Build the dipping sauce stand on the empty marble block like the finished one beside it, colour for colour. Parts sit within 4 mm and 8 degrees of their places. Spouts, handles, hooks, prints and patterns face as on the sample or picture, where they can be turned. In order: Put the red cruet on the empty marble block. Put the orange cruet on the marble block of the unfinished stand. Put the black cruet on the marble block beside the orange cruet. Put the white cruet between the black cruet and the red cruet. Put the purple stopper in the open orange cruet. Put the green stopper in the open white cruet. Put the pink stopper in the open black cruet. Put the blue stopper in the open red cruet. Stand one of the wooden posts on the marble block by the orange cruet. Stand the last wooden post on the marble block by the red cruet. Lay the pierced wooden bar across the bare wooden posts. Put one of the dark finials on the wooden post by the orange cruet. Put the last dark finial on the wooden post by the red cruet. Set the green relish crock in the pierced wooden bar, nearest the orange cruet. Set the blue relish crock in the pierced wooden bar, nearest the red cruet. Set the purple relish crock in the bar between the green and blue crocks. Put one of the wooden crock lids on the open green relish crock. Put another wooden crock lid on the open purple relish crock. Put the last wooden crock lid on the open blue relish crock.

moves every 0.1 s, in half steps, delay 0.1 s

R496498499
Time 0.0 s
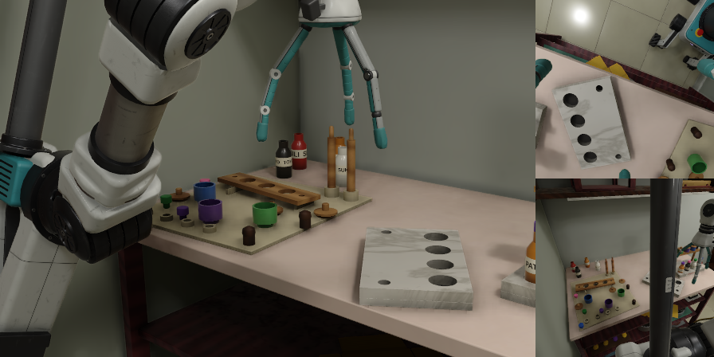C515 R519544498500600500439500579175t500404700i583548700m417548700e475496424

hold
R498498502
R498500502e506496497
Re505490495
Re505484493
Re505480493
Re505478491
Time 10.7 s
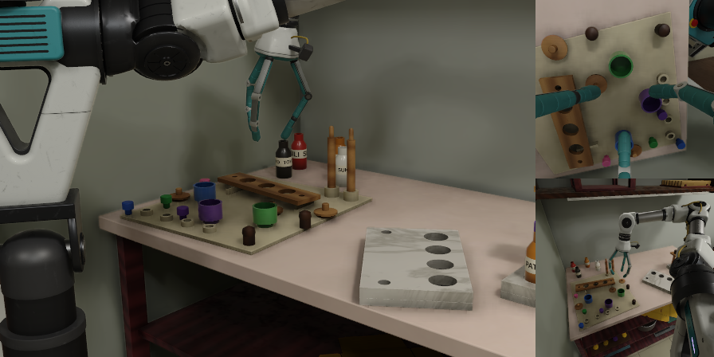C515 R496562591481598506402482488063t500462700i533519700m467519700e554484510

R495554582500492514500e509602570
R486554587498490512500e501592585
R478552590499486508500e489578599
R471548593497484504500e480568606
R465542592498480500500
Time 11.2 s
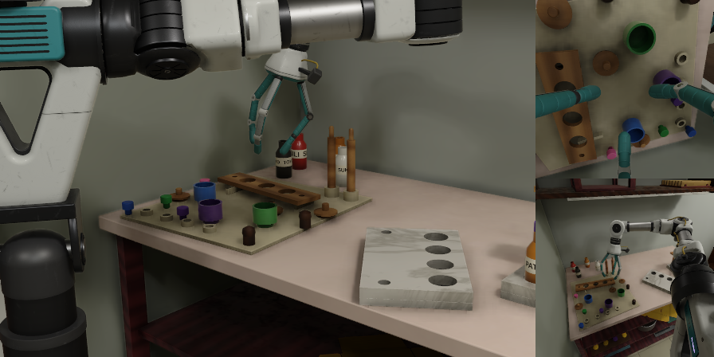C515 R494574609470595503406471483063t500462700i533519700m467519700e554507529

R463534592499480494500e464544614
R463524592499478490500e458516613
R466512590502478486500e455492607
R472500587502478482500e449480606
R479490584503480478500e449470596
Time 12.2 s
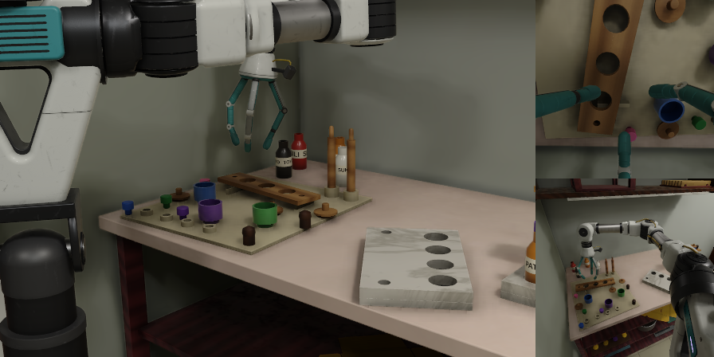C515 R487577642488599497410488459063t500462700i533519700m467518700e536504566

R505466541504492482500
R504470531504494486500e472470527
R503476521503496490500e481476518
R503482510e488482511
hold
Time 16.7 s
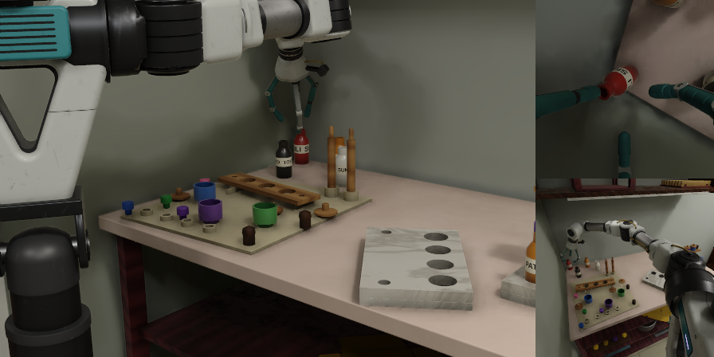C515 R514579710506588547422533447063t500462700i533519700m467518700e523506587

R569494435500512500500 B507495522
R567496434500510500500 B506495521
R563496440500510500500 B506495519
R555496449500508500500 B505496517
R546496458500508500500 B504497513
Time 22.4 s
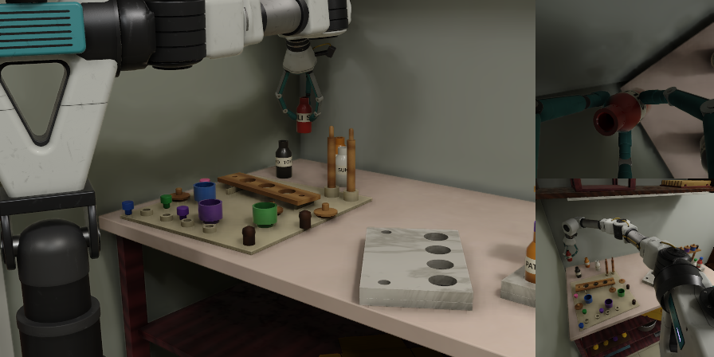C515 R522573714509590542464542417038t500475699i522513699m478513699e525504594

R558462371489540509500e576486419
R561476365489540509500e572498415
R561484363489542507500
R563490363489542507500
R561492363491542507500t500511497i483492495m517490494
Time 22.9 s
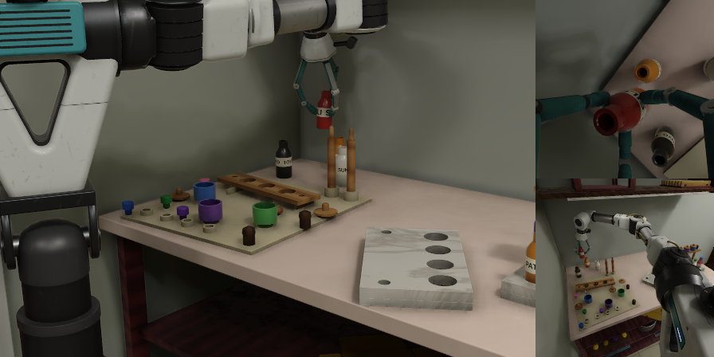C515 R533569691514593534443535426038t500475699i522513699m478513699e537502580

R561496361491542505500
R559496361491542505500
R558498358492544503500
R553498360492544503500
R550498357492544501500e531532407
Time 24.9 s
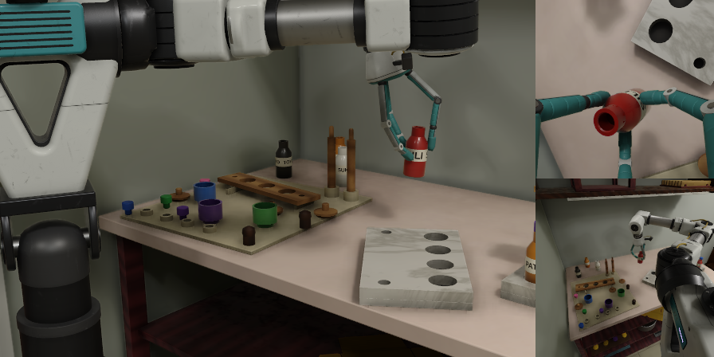C515 R567571574535593492410536524038t500475699i521513699m478514699e552502490

R513526362499540490500e455478399
R512538379501536490500e457496413
R506556412499530490500e473508444
R503570446499522492500e489518476
R499576476499516494500
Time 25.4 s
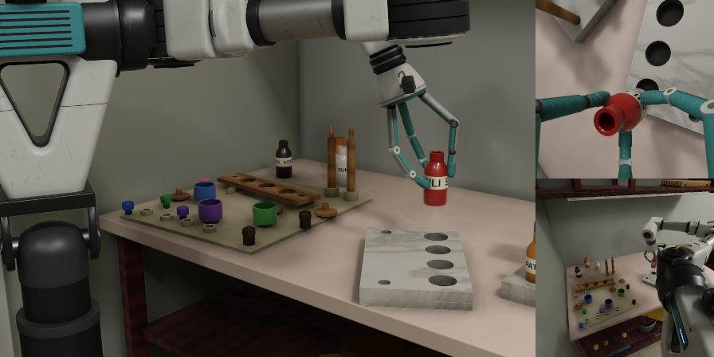C515 R570579551539591484420541544038t500475699i521513699m478514699e544500474

R499572494
R498550500500506498500
hold
hold
hold
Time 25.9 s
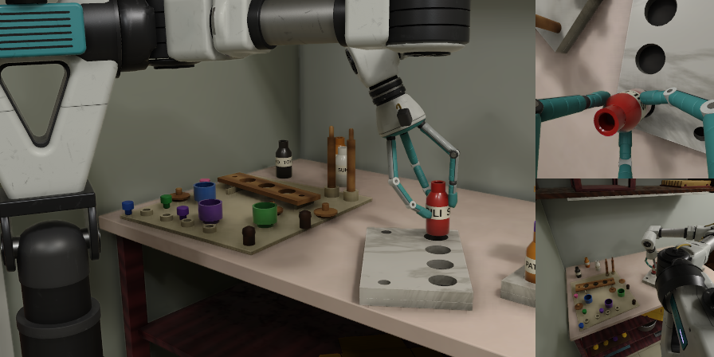C515 R570589550539590482423543547038t500475699i521513699m478514699e545503476

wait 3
R497496504
hold
hold
R495498503
hold
hold
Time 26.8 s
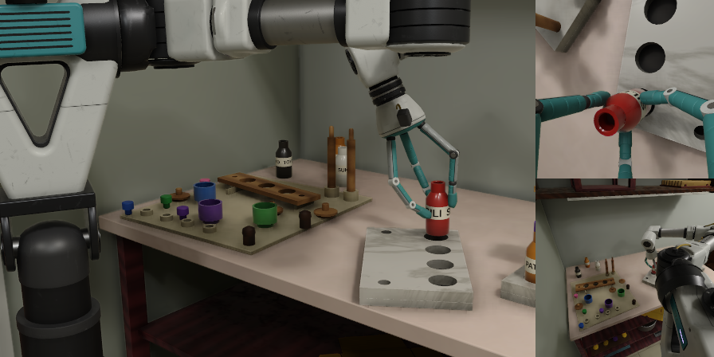C515 R570589551539590482423543548038t500475699i521513699m478514699e546503476

hold
hold
R498498502500502502500t500509498i482493494m518492494
R498502502499504504500
R500506502
R498510502
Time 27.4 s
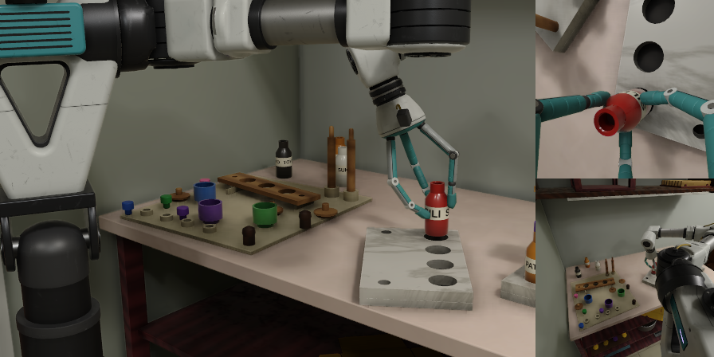C515 R570590551538591482423542549038t500476699i521514699m478514699e546503477

R498510502
R496510501
R498512502
R498516500
R498518500e503514505
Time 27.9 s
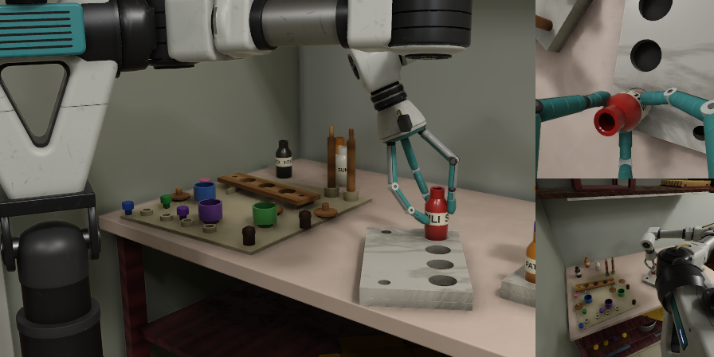C515 R570592551537591481423541549038t500476699i521514699m478514699e546504477

R498518500
hold
hold
R496500501
hold
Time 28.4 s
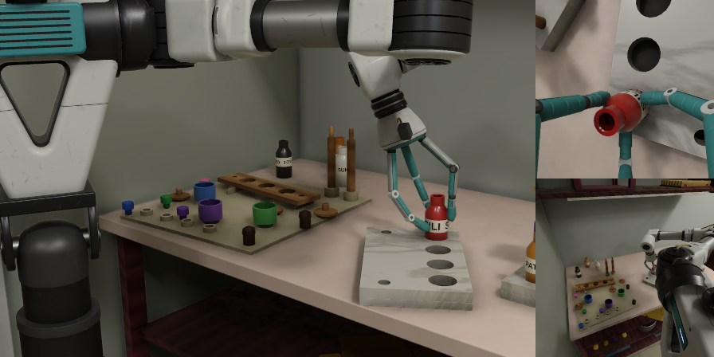C515 R570595551537591481423541549038t500475699i521514699m478514699e547505478

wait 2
Rt500506499i487494496m514494496
Rt500502500i496498499m505498499
Rt500499500i501500500m499500500
Rt500499500i501501500m499501500
Rt500498500i501501500m499501500
Rt500498500i501501500m498501500
Rt500495500i505503500m495503500
R498498500t500493500i507503500m494503500
hold
Rt500497500
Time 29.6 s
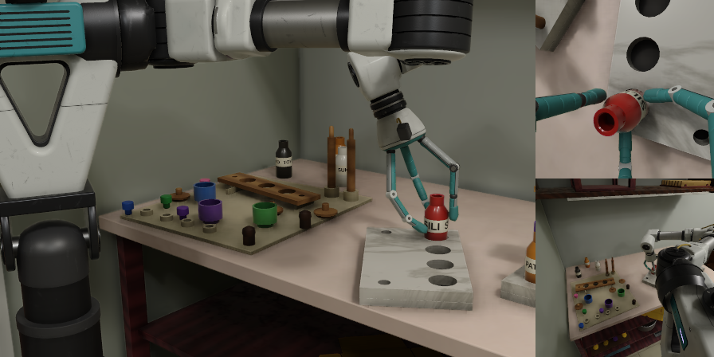C515 R570595551537591481423541549052t500468699i527517699m472517700e547505478

R498494500
R498478500
R498454500
R498420502e495482491
R496396501e493476489
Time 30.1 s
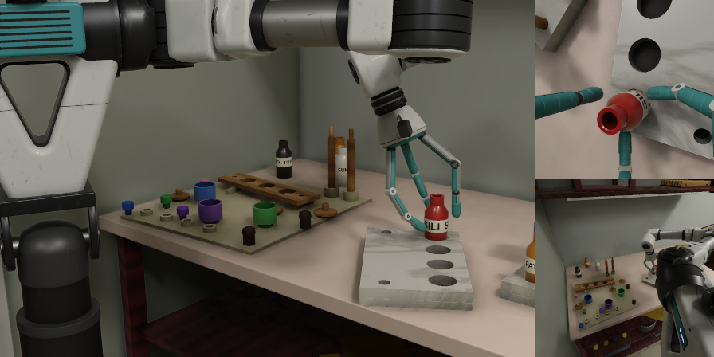C515 R570593551537591481423541549057t500466699i530518699m470518700e546504477

R497390508502500502500e495478493
R498402516501498504500e500478500
R499430536501496504500e513490524
R500454561503494505500t500499500
R499474595503492506500
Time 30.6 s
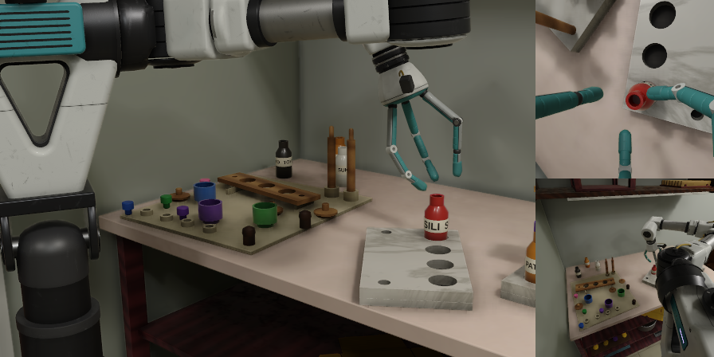C515 R570574554535592483422539548057t500465699i530518699m470518700e546500478

R498484621505492507500t500500501i499499500m501499500
R498492637507490509500t500505500i494496499m507496499e545512617
R498496645507490507500t500501500i499500500m501499500e540516622
R498496647509490509500i501501500e534520624
R498496647509490507500e527518627
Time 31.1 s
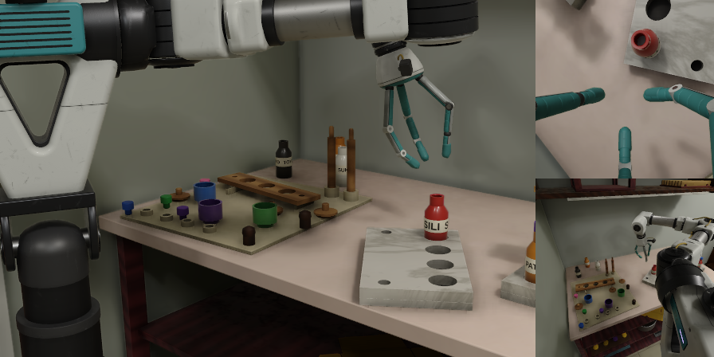C515 R570572578531594488417533545051t500467699i527516699m473516699e554502500

R494498647509490507500e520514622
R492500646509488507500e513514625
R486500645509488507500e507516626
R482500645509488507500
R479500642509488507500
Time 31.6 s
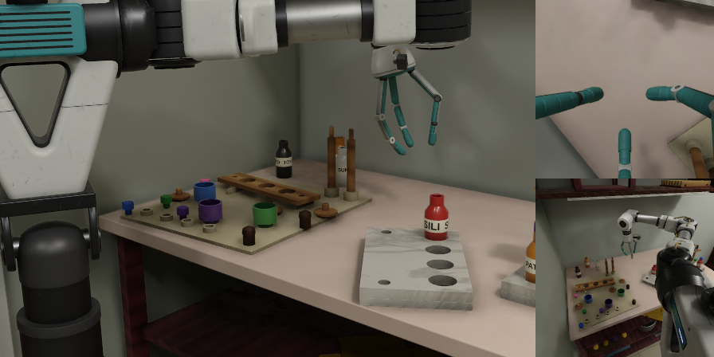C515 R569572607526596495412526540055t500466699i529517699m471517700e557504524

R475500642509490507500
R469500641509490507500
R465500641509490505500
R459498638511488506500
R455498637511488506500
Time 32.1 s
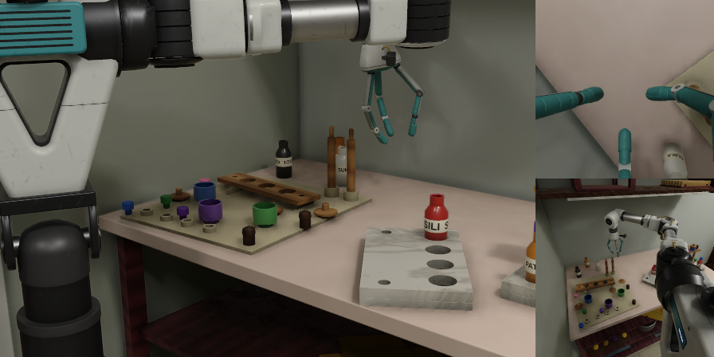C515 R564573633521598501409520536055t500466699i529517699m471517700e555505543

R449500634511488508500
R446500634511490508500
R444500632511490506500
R442500631511490506500
R442500629511488506500e435506610
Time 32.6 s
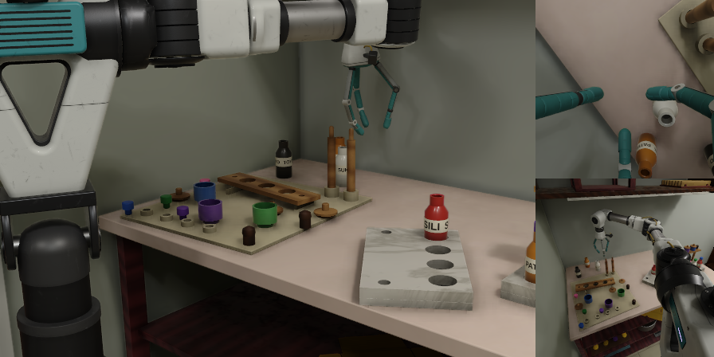C515 R554573661516598509405513530055t500466699i529517699m471517700e547507564

R440502629511488506500e426502613
R443504623509490505500
R448508612510490503500
R462518584508492503500
R475524551508494501500
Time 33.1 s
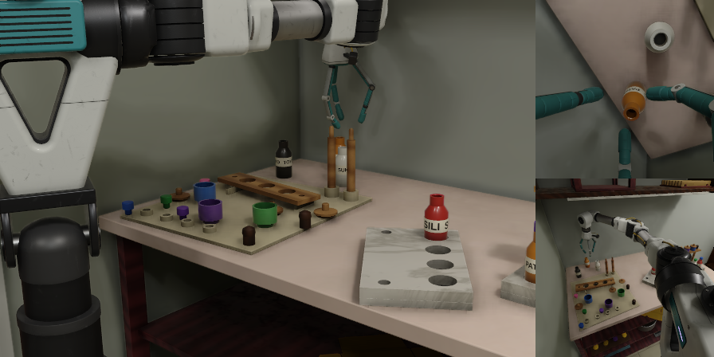C515 R542575689511598516403507523055t500466699i529517699m471517700e530508588

R487520522
R495512505
R498502498502500500500
hold
R499496496
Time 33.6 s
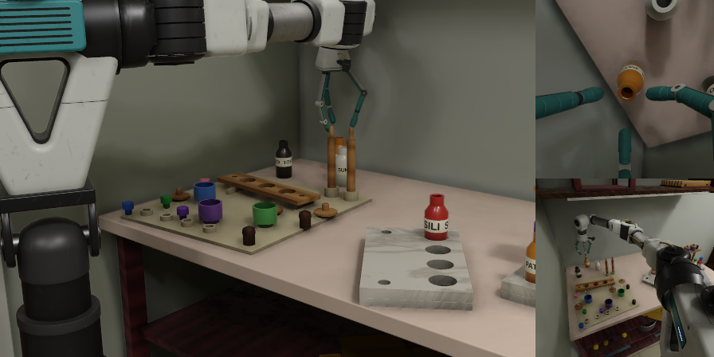C515 R540579694510598518402506521055t500466699i529517699m471517700e529509590

hold
R499498496e492514511
R499508494
R501520492
R501536492
R501552492
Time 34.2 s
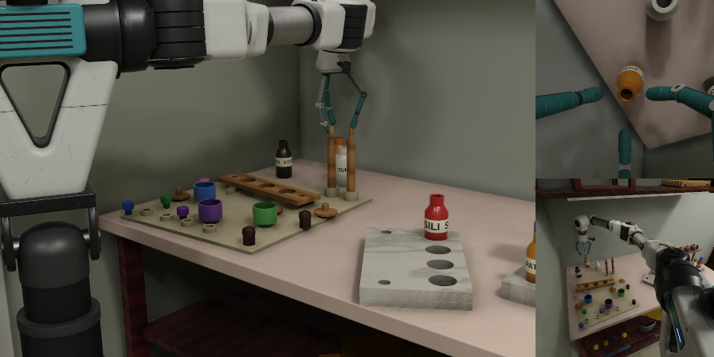C515 R540580694510598518402506521055t500466699i529517699m471517700e529511590

R499564494
R499568494
R499560496
R499546496
R499528496
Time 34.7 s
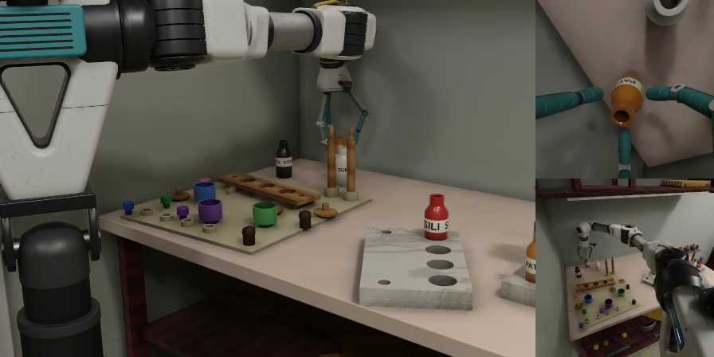C515 R541592693510598518402506521055t500466699i529517699m471517700e529515589

hold
hold
Rt500503500i498499500m502499500
Rt500505500i496498500m504497500
hold
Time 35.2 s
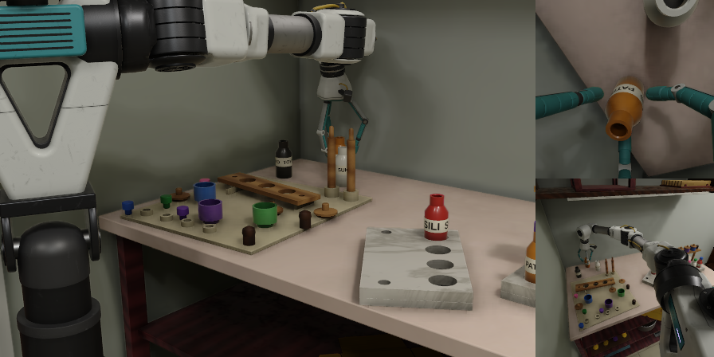C515 R541596693510598519402506521053t500467699i529517699m472516700e529517589

Rt500505500i496497500m504497500
Rt500505500i496497500m504498500
Rt500505500m504498500
Rt500505500i496498500m505498500
Rt500499500i496498500m501500500
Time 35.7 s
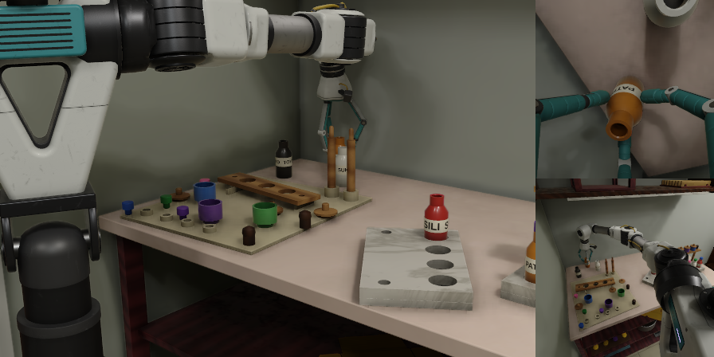C515 R541596693510598519402506521040t500474699i523513699m477513700e529517589

Rt500502499i497498499m503498499
Rt500507498i492495498m509494497
Rt500510497i490494497m512493496
hold
hold
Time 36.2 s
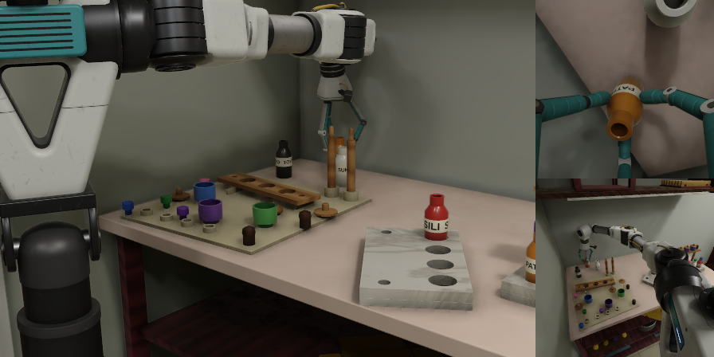C515 R541596693510598518402506521037t500476699i522512699m478512699e529517589

Ri490494497
Rm511493497
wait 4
R497496494
R497494492
hold
hold
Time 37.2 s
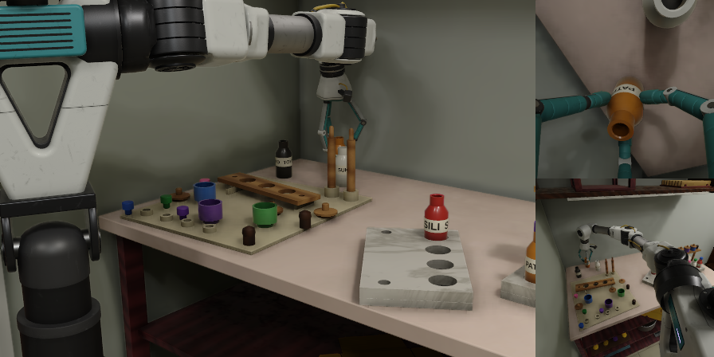C515 R541596693510598519402506521037t500476699i522513699m478513699e529517589

hold
hold
R497480495
R499466494
R506456487
R516456474
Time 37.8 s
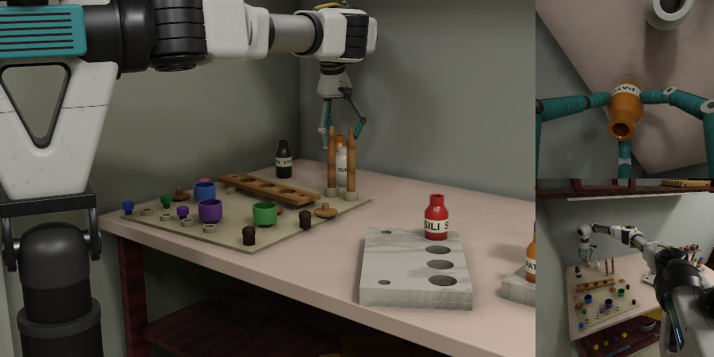C515 R541593692510598518402506521037t500476699i522513699m478513699e530515588

R533454450i488493496m511492496
R553452424t500509498i487493496m513491496
R567450406t500511498i485492495m515490495
R572454399i485491495
R567462406m516491495
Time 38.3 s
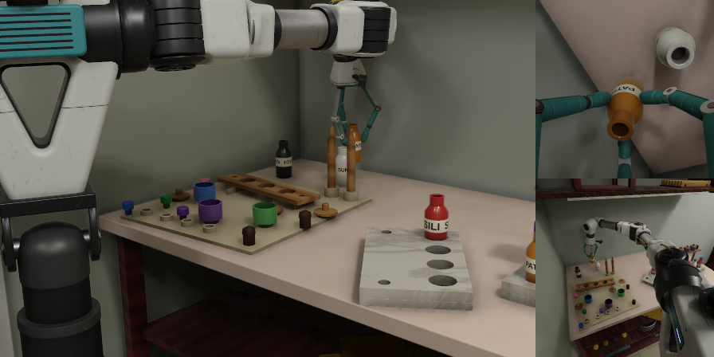C515 R550585681510598519402506521036t500476699i521513699m478512699e538512579

R557474419t500511497
R538490445
R521504466
hold
R501506492
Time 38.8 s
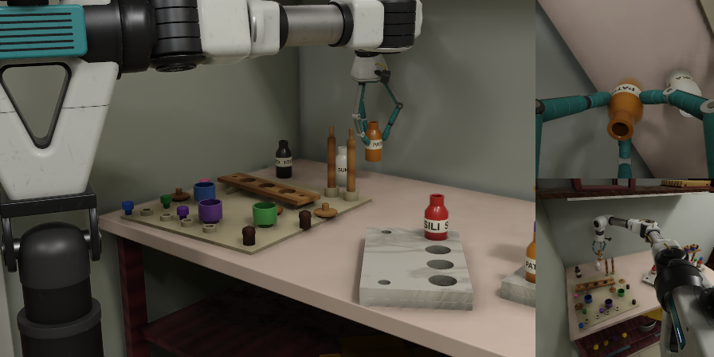C515 R559583669510598519402506521036t500476699i521512699m479512699e547509565

hold
hold
hold
hold
B500501497
B498502486
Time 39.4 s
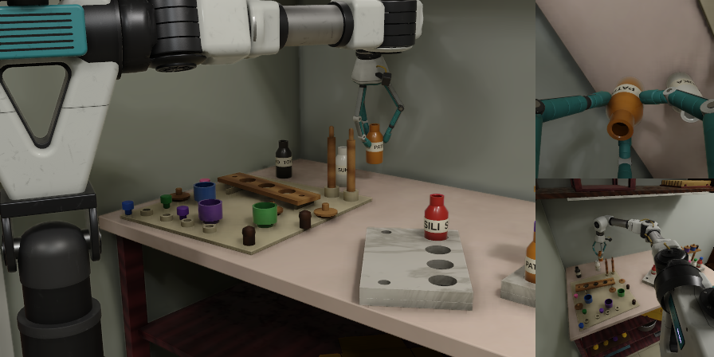C515 R559584668510598518402506521036t500476699i521512699m479512699e547509564

B496505470
B494508453
B493511441
B492513431
B491514426
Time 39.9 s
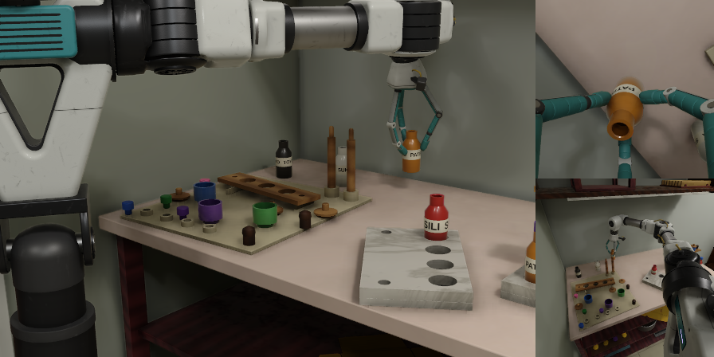C515 R580584643512598517407506535036t500476699i521512699m479512699e552509545

B491513425
B491512428
B492511435
B493510445
B495507459
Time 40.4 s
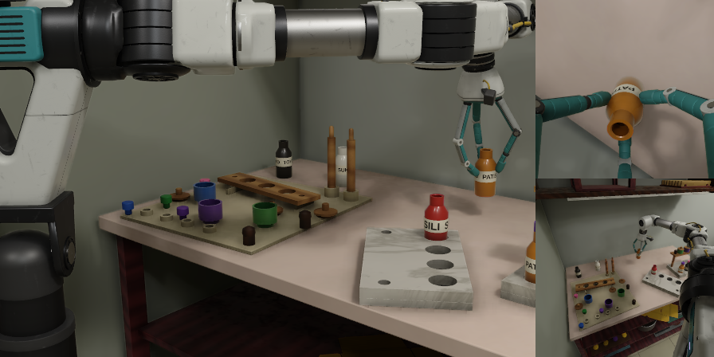C515 R607583587516598513419505559036t500476699i522512699m479512699e554509497

Rm515490495 B497504475
hold
hold
hold
hold
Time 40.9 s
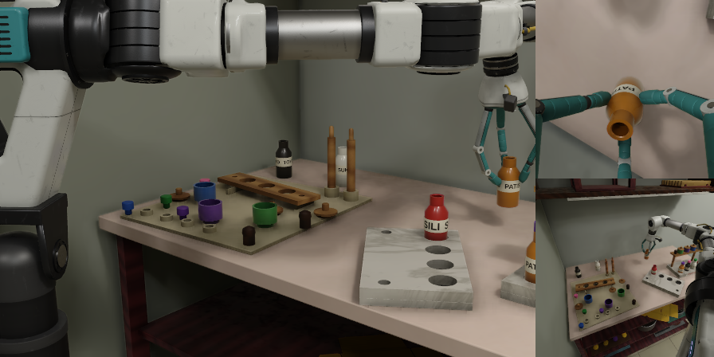C515 R610584578517598512422505562036t500476699i521512699m479512699e553510491

hold
hold
hold
hold
R496476497500498500500
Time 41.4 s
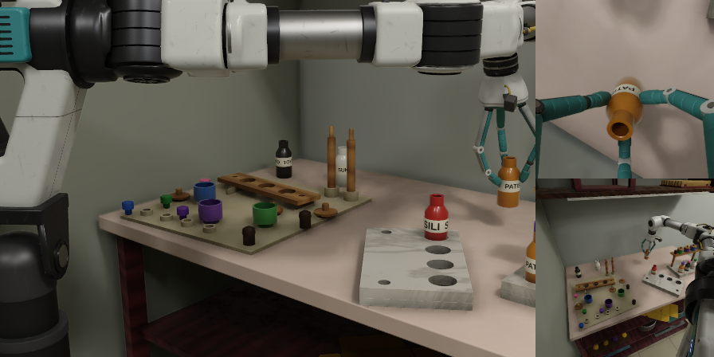C515 R610583578517598512422506562036t500476699i521512699m479512699e553509490

R496458497500494500500
R493444493498488500500
R486442482498482500500
R473450458496474501500
R459462434496468501500
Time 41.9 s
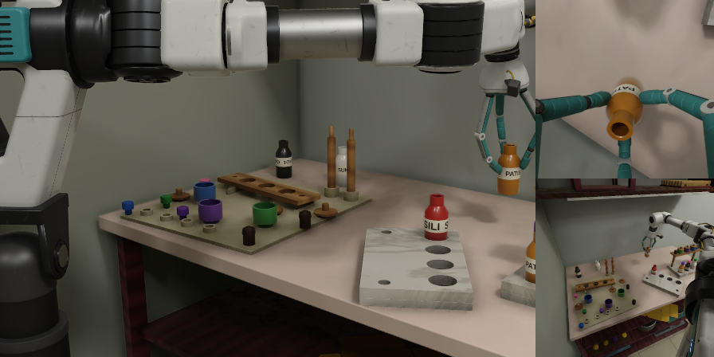C515 R608575576516598513417506555036t500476699i521512699m479512699e553508488

R442474409496462501500
R430484394498456502500
R425490385497454504500
R421496380497452504500e469474375
R421498380495452503500e462482378
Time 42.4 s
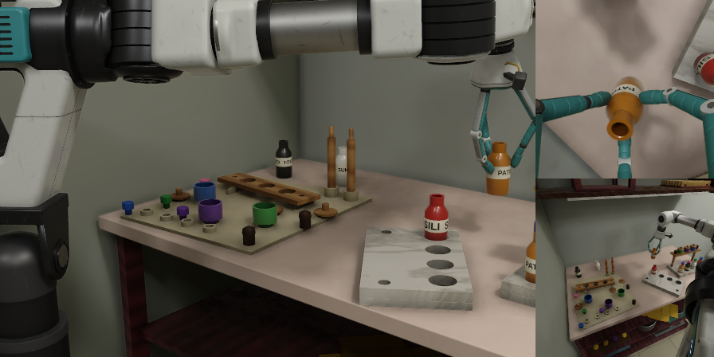C515 R596572557511598514405506530036t500476699i521512699m479512699e550502465

R421500380497452504500
R421502380497452504500
R423504381497452504500
R423506381498452502500e438492391
R423506381500452502500e430498390
